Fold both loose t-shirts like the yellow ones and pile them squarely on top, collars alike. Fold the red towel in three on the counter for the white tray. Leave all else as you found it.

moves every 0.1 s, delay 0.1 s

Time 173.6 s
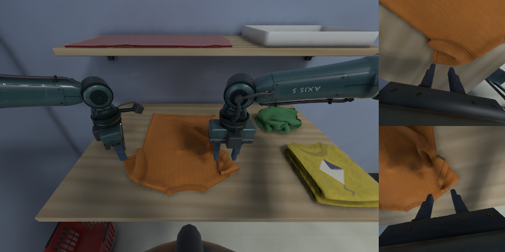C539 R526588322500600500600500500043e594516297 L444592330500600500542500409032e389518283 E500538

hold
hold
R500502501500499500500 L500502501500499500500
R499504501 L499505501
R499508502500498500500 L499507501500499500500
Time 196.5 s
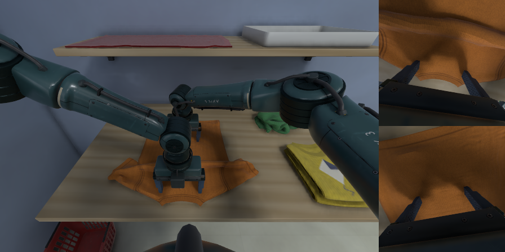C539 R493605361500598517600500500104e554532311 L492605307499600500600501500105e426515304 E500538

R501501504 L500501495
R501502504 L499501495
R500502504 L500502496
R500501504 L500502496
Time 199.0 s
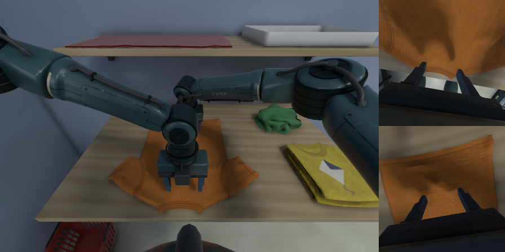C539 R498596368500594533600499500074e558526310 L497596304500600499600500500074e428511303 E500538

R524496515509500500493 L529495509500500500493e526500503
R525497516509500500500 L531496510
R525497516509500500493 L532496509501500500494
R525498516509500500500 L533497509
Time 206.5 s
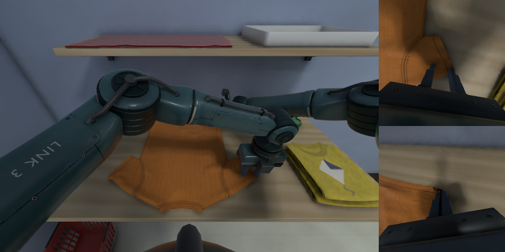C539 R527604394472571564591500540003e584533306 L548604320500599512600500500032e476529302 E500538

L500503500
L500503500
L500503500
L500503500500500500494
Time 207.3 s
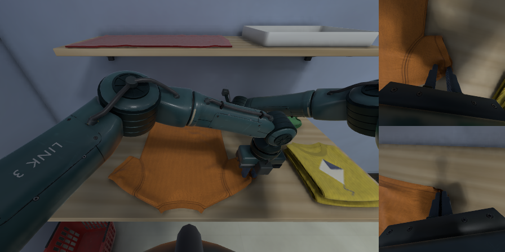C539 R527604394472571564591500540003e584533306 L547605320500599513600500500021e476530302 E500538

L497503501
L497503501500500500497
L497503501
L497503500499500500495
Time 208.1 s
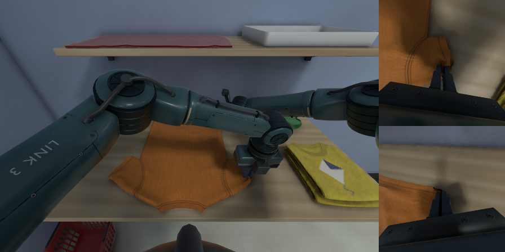C539 R527604394472571564591500540003e584533306 L546605321501599512600499500006e474529303 E500538

L497504501
L497503501
hold
L497503500
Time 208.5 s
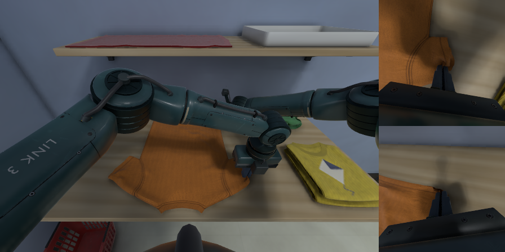C539 R527604394472571564591500540003e584533306 L545605321501599512600499500002e473529303 E500538

L498504500
hold
L499503501
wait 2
R499504499 L498500500
R499502499 L497496500499500499500
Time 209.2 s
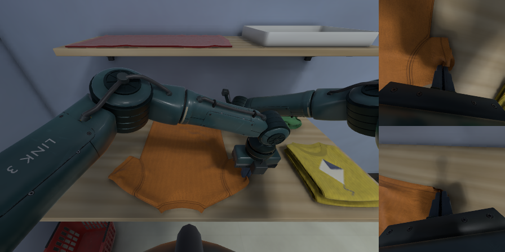C539 R527604394472571564591500540003e584533306 L544605321501599512600499500002e473529303 E500538

R498500499 L496490501499500498500
R497497499 L494484501499500497500
R497494500 L492481500499500497500
R497493500500501500500 L490481500498500496500
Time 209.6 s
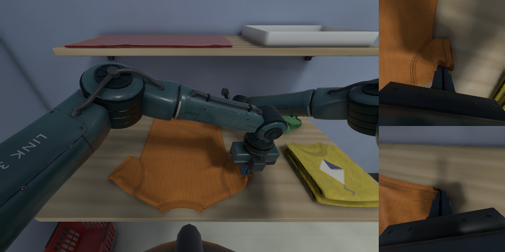C539 R526603394472572563591500541003e584533306 L543601320503599511600497500002e469527304 E500538

R496494500 L489483500498500496500
R495494501500501499500 L488485500498500496500
R495494501 L487487500498500496500
R495495501500501499500 L485489500499500496500e477491502
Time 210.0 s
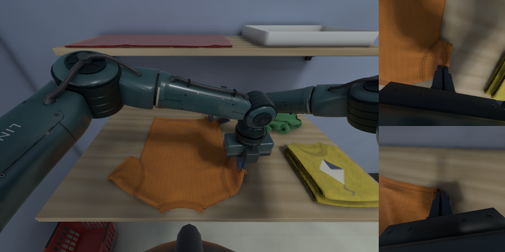C539 R524600394473572564592500539003e583531306 L538593320509599509600491500002e460523306 E500538

R494496500500501499500 L483489500499500496500
R493496500500501499500 L482490500498500496500
R493496500500501498500 L481491500498500496500
R492496501500501498500 L479492500498500496500
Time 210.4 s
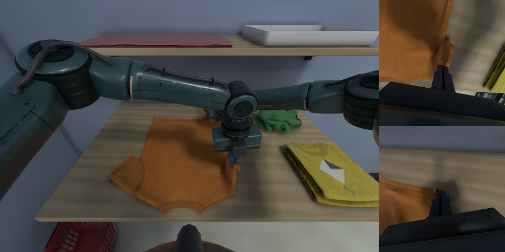C539 R522598394475573564592499538003e581529307 L531588320515599507599485500002e449520307 E500538

R492497500500501498500 L478492500499501495500
R492498500500502498500 L478493500499501495500
R492498500500502498500 L478495500498500496500
R492498501500502498500 L479497500498500496500e472501497
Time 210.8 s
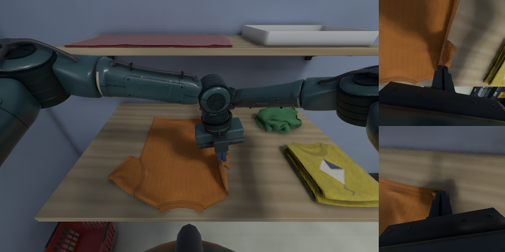C539 R519597394478573564593496536003e577528307 L522585320522597505597478500002e436520307 E500538

R492499501500502498500 L480499501499500495500e472502496
R492501500500502497500 L480501501499500495500e471505495
R492502500500502497500 L479503500498501495500e470507494
R492501500500503498500 L479504500498501494500
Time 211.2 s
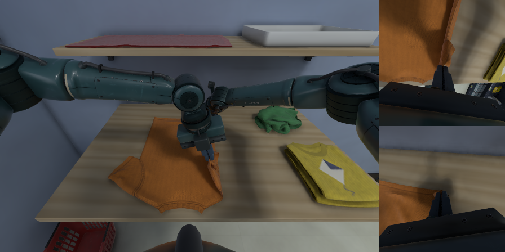C539 R515597394483574565594493534003e573528309 L513585320529596503596471500002e424521305 E500538

R492501500500503498500 L480505500499500494500
R492502500500503497500 L480506500499500494500
R492502500500503497500 L480507500499500494500
R492502500500503497500 L481508500499500494500
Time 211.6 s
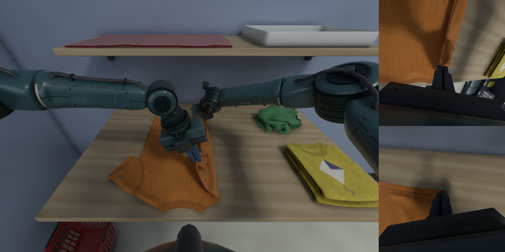C539 R512597394488575565595489530003e567528309 L504587320537593501593463500002e411526302 E500538

R493503501500503497500 L481509500499501494500
R493503500500503497500 L482509500499501495500
R494503500500503498500 L483510500500500495500
R495503500500503498500 L486511500500500495500
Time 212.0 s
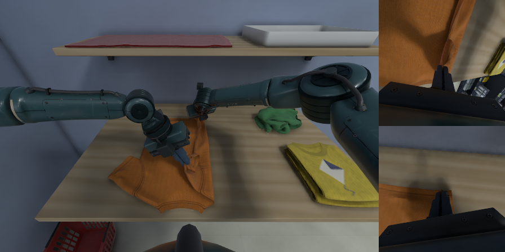C539 R509598395495575566596485525003e561529310 L496590320545589500589455500002e400531297 E500538

R496504500500503497500 L486514500500500496500
R495505500500503497500 L487516501500500497500
R496504500500503498500 L488516501500500497500
R497503500500503498500 L490514500500500497500
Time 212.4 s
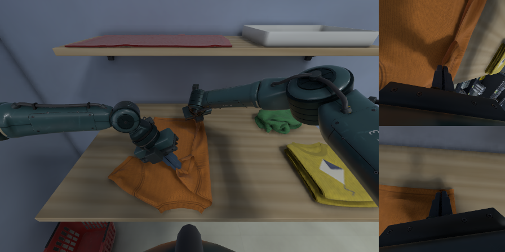C539 R507600395500575566596481521003e556530310 L490596320551586500586449500002e393537292 E500538

R498503500 L493511499500500498500e493505494
R498502500500501499500 L496507500e496501497
L498504500500500499500e498502498
R500500500 Le499500499
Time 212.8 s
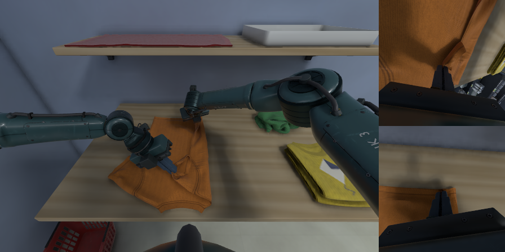C539 R505601395504575566596479518003e553531310 L486601320553585500585447500002e390540290 E500538

hold
hold
hold
hold
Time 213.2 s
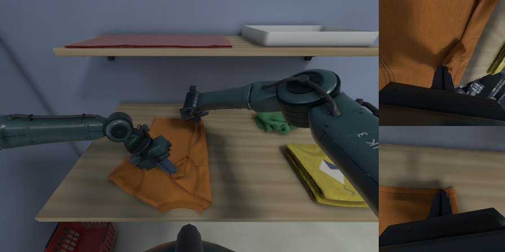C539 R505601395504575566596479518003e553531310 L486602320554584500584446500002e390540289 E500538

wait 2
R500500500500500501510 L500500500500500501506
R500500500500501501511 L500500500500500502515
R500499501500501502500 L501499500500499504500
R500498501500500502509 L501499500500499506515
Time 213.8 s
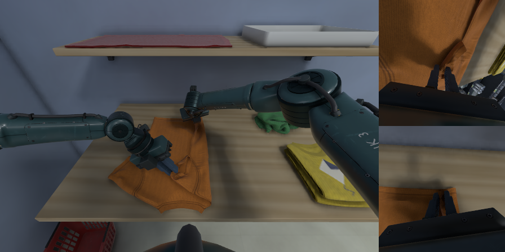C539 R505601395504575566596480517014e553531310 L486602320552585500585448500017e390539290 E500538

R500498501500500503500 L501500500500500508500
R500498500500500504505 L500500500500500510515
R499499500500500504500 L500500500500500512500
R499499500500500504500 L501501501500500513509
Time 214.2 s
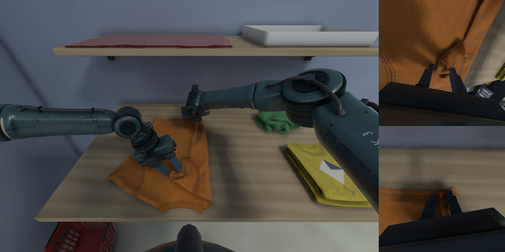C539 R505600395500575566597485517027e555531310 L487601320541591500591459501041e395536293 E500538

R498500500500500504500 L500501501500500514500
R497500500500500505500 L499502501500500514500
R495499500 L498501501500500511500
R493499500500501502503 L496501501500500507500
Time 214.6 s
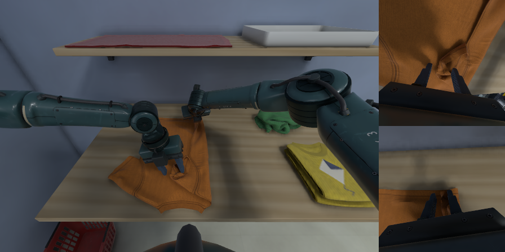C539 R504600395495575566598491517027e557531311 L486602321522598500598478501048e403531299 E500538

R490500500 L492500501
R489500500500501501500 L487500501500500502500
R489500500500501501500 L483500500500500502500
R489500499500501501500 L481500500500501502500e488496492
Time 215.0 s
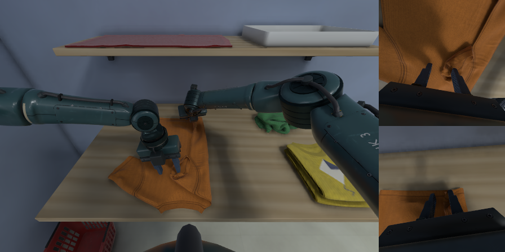C539 R500600395495575566599493516030e555532311 L482602321517599500599483501048e404530299 E500538

R490500499500501501500 L479500501
R492499499500501501500 L478499501500500502500
R495496497500501502500 L477496501501500503500
R498492494500501503500 L477493502502500503497
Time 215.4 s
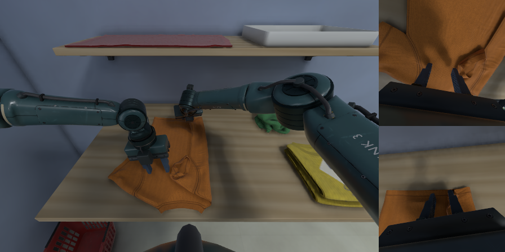C539 R496600394495575566599494514030e551533310 L473601321514599500599486500048e398529295 E500538

R501485488499501503500 L474488504504499504500
R501481483497500503500 L473483506506499504500
R502483480497500503500 L474484507507499503500
R503489479497500502500 L477489508507500502497e485494484
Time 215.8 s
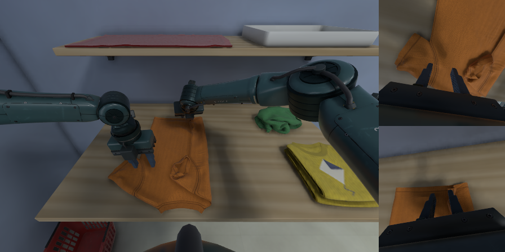C539 R496593389492576564599499514030e556528310 L462595323509599507600491500045e391526289 E500538

R505492479496501501500 L479493509506501502500e486495485
R507493478496501500500 L480493510506501501500
R508494478495501500500e512485495 L481494511506501501500
R511494478495501500500 L481495513506502501497
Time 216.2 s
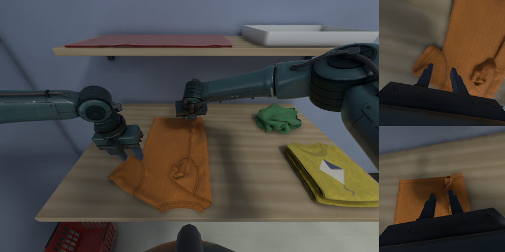C539 R499590379491580560599501512030e562521308 L453592327507598516600493499042e385525282 E500538

R513495477494501500500 L482495514506503501500
R515496475494502500500 L482495515506503501500
R517496474494502499500 L483496516507503501500
R519497474493501499500 L484497517507504501500
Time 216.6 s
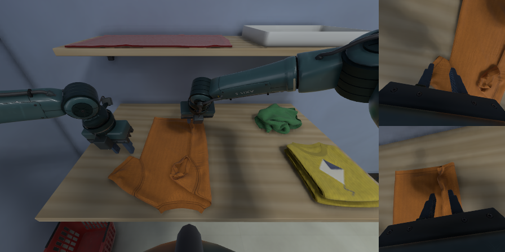C539 R505588369493584554599502510030e569516306 L445590333507597524600495494039e381526277 E500538

R521498473492501499500 L485497518506505501500
R523497473492501499500 L486497520506505501497
R524498471491501499500 L487497521507506501500
R525498471491501498500 L489498521506506501500
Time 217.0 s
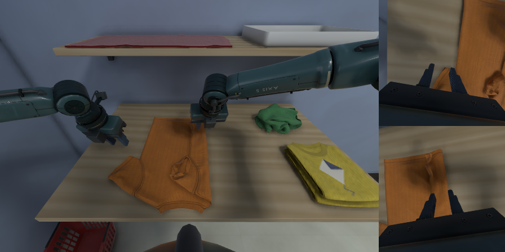C539 R514586357495590544600502508030e579512302 L438589341508594533599497486036e378528274 E500538

R524499473492501498500 L491499520506505501500e500500500
R523500476492501499500 L493499518505505501500e501499501
R518500481493501499500 L495499514504504501500e501499501
R512500486495500499500 L497500511503503500500
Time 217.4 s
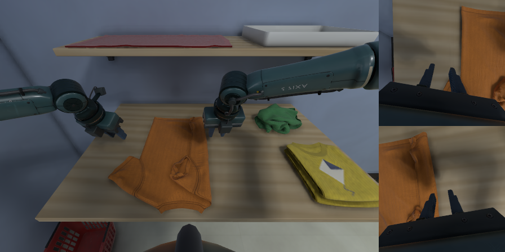C539 R524586346497594533600501507030e589510298 L435588349509591539598500478036e378528273 E500538

R506500493498500499500
hold
L500499500
hold
hold
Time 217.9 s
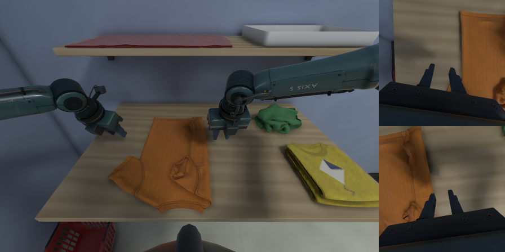C539 R526586343498595530600500507030e592510296 L434588351510591541597500476036e378528274 E500538

hold
R497500498499501500503
R493500495498501500505
R488501493496501500500
R484502490495502500500e485496506
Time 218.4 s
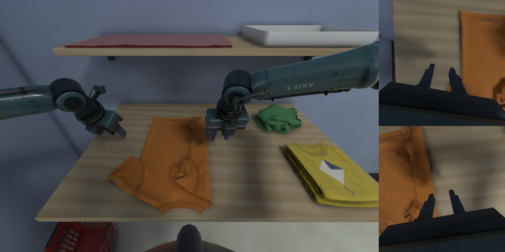C539 R525586342498596529600500506035e591510296 L434588351510591541597500476036e378528274 E500538

R480503487494502500500
R478503486494502500505
R478505485494503500500
R478505485494502500500
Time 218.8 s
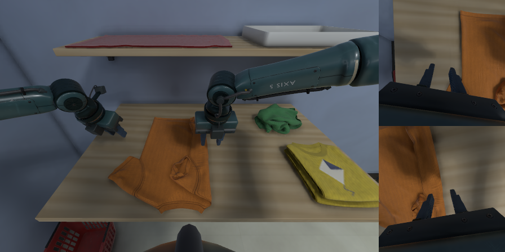C539 R516587337499598520600500503040e584509299 L434588351510591541597500476036e378528274 E500538

R479505486494501500500
R479506486495501500503
R479507485495501500500
R479507485495501500500
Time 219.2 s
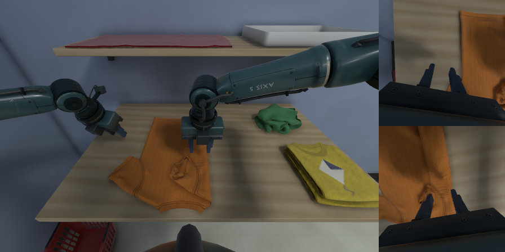C539 R507590330500599512600500500043e576511303 L434588351510591541597500476036e378528274 E500538

R478507485495500500500
R477508484495500500504
R476509483495500500500e478503504
R478509484496500500500
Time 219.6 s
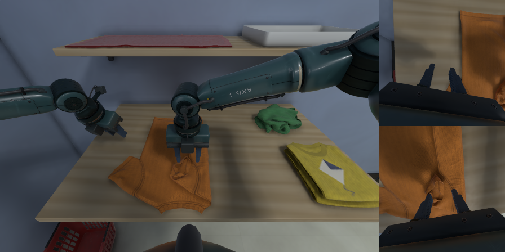C539 R498593323500600505600500500047e567513305 L434588351510591541597500476036e378528274 E500538

R481511486497500500500
R486513489497500501500
R492515493
R496516497
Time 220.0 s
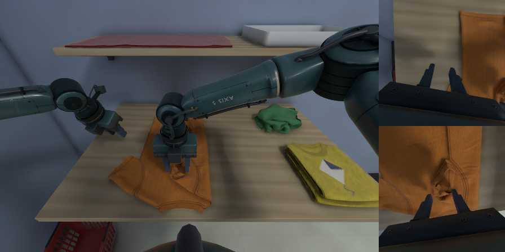C539 R490598318500600500600500500047e560515307 L434588351510591541597500476036e378528274 E500538

R498515498
R499511499
R500506500
hold
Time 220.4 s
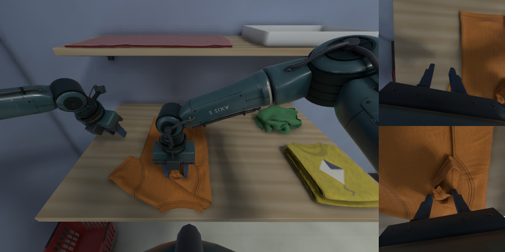C539 R490603317500600500600500500047e558519308 L434588351510591541597500476036e378528274 E500538

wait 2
R499500500500500500489
R499500500500500500478
R499500500
R498500500500500500490
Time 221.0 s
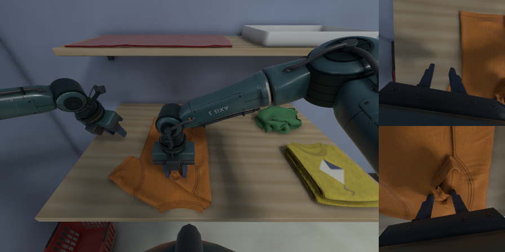C539 R489604317500600500600500500038e557519308 L434588351510591541597500476036e378528274 E500538

R498500500500500500490
R499500500500500500490
hold
R499500500500500500491
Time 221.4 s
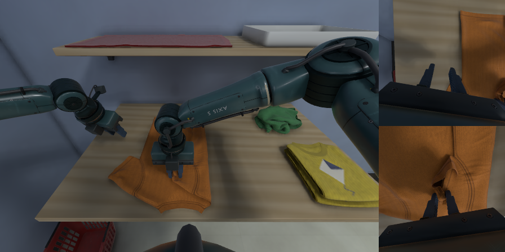C539 R489604317500600500600500500017e557519308 L434588351510591541597500476036e378528274 E500538

hold
hold
hold
R500500500500500500497
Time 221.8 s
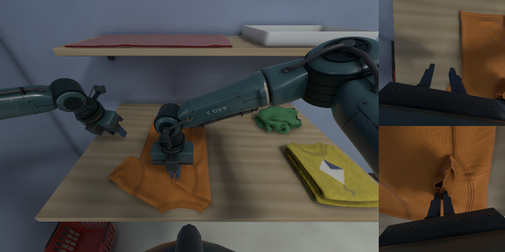C539 R489604317500600500600500500008e557519308 L434588351510591541597500476036e378528274 E500538

R499500500
hold
hold
hold
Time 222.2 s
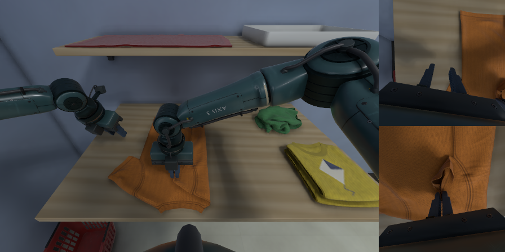C539 R488604317500600500600500500004e557519308 L434588351510591541597500476036e378528274 E500538

R500500500500500500490
hold
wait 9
R499499499500500499500
R498496499
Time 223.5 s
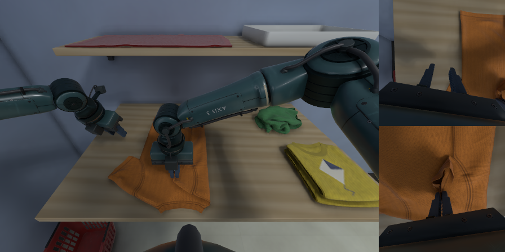C539 R488604317500600500600500500004e556519308 L434588351510591541597500476036e378528274 E500538

R496494500500500498500
R495493500500500497500
R494493500500500497500
R493494500500500496500
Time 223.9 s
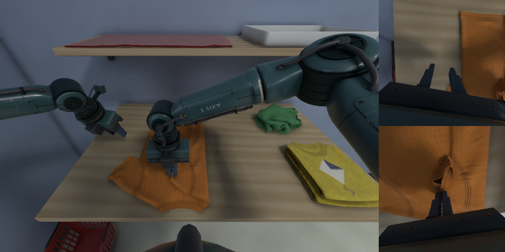C539 R486601317504600500600496500004e554518308 L434588351510591541597500476036e378528274 E500538

R492496500500500496500
R491498500501500496500
R491501501501500497500
R491502501500500497500
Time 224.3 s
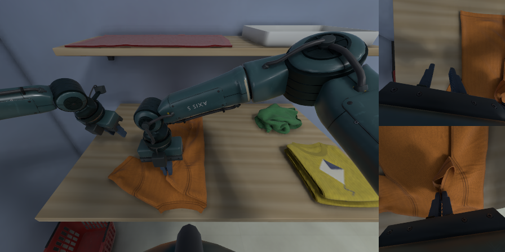C539 R483599317509600501600491500004e548518307 L434588351510591541597500476036e378528274 E500538

R491503501499500497500
R492504501500500497500
R494504501
R496503501
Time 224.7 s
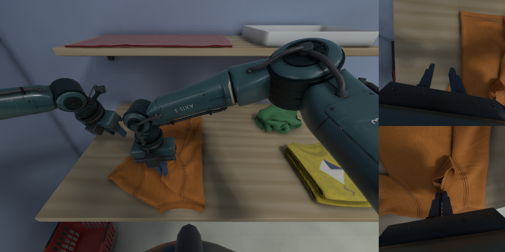C539 R479601318513599500599487500004e542520306 L434588351510591541597500476036e378528274 E500538

R498502501500500499500
hold
hold
hold
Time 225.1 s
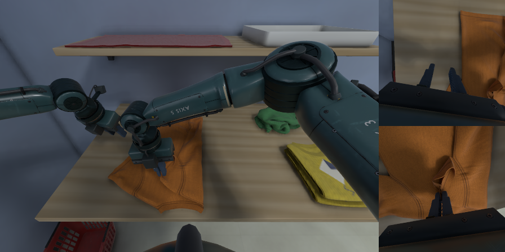C539 R479602318514599500599486500004e540520306 L434588351510591541597500476036e378528274 E500538

R501495500500500501500
R502491501
R503485500500500502500
R505482500500500502500
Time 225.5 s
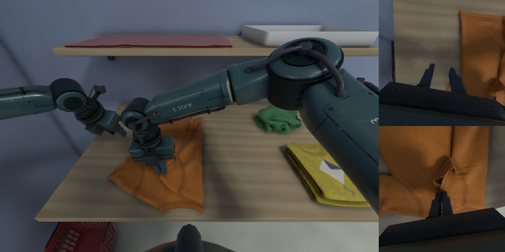C539 R479599318513599500599487500004e541519306 L434588351510591541597500476036e378528274 E500538

R508479500500500502500
R510478500499500503500e517485497
R511479500499500503500
R513482500500500502500 L500500500
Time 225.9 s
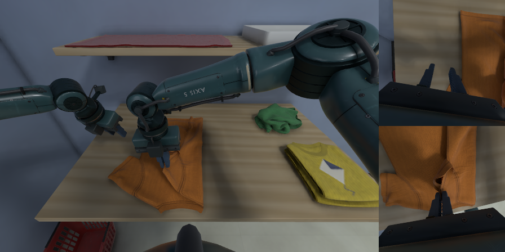C539 R483590318509600500600491500004e547514306 L434588351510591541597500476036e378528274 E500538

R515484500500500502500
R517486500500500503500
R520487500500500503500
R522488500500500502500
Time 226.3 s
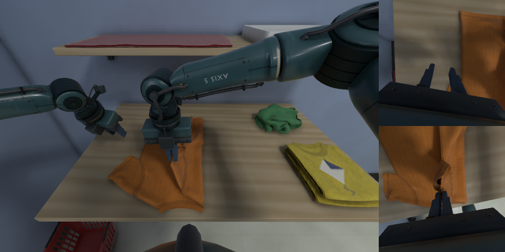C539 R489583318505600500600495500004e556510305 L434588351510591541597500476036e378528273 E500538

R524490500500500502500
R525492500500500502500
R525495501500500502500
R525498501500500502500e528498493
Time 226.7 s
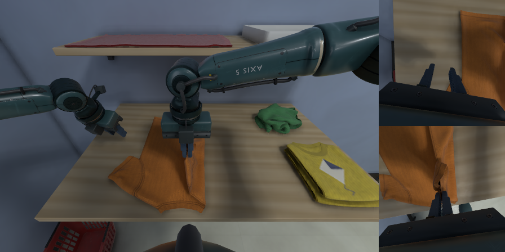C539 R500579318501600500600499500004e569508303 L434588351510591541597500476036e378528273 E500538

R527501500500500503500e530500492
R528504500e531503492
R522507500499500502500e523505494
R511508500
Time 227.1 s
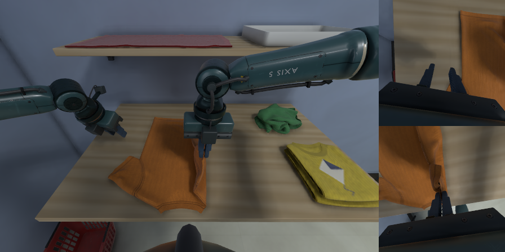C539 R511580318497600500600503500004e582508300 L434588351510591541597500476036e378528274 E500538

R494508500500500499500
R481508500500501497500
R475508500500500496500
R475510500500500497500
